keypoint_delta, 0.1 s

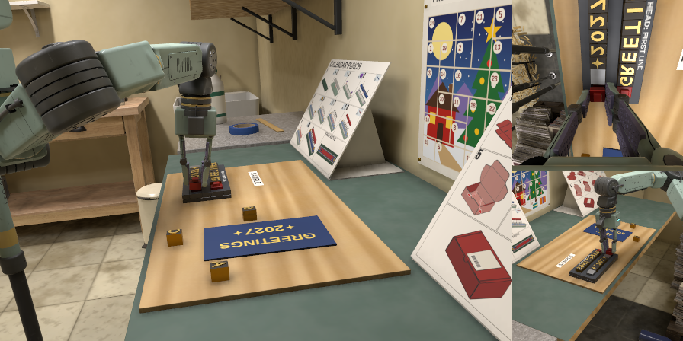R -150 258 864, -12 99 -2, 98 12 14, 25. Camera 1177, -2 28 96, 100 7 0

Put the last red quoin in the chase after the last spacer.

R500500501505500501496499499
